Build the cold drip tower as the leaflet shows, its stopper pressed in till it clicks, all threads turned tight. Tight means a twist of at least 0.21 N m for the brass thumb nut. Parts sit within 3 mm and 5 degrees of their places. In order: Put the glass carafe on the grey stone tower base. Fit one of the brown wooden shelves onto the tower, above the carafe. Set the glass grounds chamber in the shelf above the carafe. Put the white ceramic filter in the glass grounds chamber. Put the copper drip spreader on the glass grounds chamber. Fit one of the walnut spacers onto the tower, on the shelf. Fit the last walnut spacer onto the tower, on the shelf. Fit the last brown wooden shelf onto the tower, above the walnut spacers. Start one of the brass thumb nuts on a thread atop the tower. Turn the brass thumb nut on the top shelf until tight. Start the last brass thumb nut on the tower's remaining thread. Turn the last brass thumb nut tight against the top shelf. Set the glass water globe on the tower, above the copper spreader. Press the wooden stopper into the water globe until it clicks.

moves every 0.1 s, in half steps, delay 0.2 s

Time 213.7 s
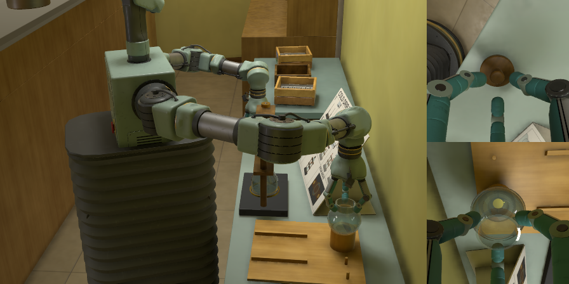C525 R582696570500600500425500566049t500468646i529516647m472516646e530625523 L538716737500600500553500585034t500525646i521487646m478487647e475649768

R498446500m519490492
R496436500i479489492
R496432500
R496430500
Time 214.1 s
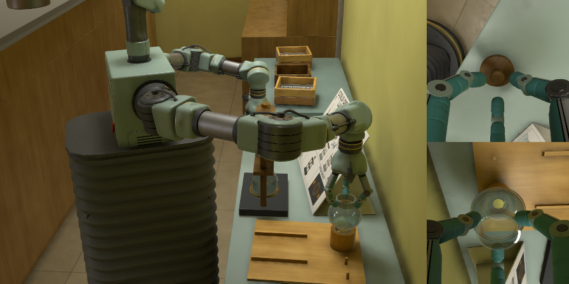C525 R582692570500600500425500566048t500468646i529516646m472516646e530623523 L538716737500600500553500585034t500525646i521487646m478487647e475649768

R496422502
R496410504
R492390510500498500500
R486370520
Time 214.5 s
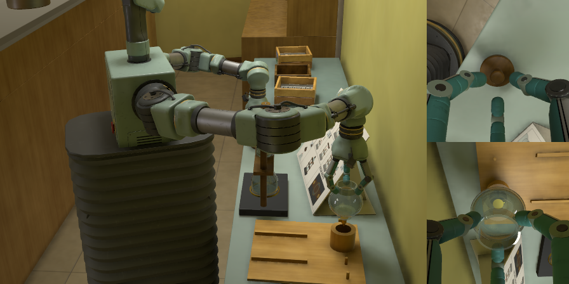C525 R582681570500600500425500566048t500468646i528516646m472516646e529619523 L538716737500600500553500585034t500525646i521487646m478487647e475649768

R478358532
R467356546500498500500
R457364561
R449374575500496500500
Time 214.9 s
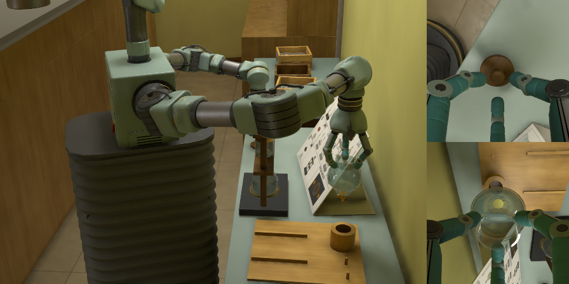C525 R580662573500600500424500565048t500468646i528516646m472516646e528610524 L538716737500600500553500585034t500525646i521487646m478487647e475649768

R441386589
R433398599
R426412607500498500500
R422426613
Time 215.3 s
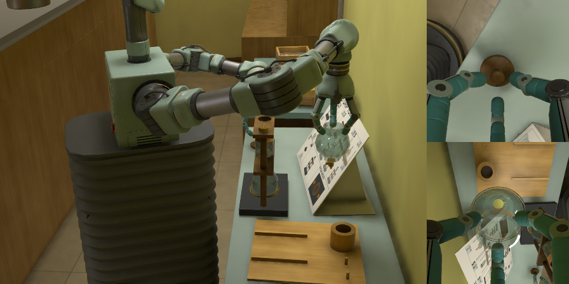C525 R573643585500600500423500564048t500468646i528516646m472516646e528599529 L538716737500600500553500585034t500525646i521487646m478487647e475649768

R420440619500498500500
R416448623
R416456625500496502500
R414460625
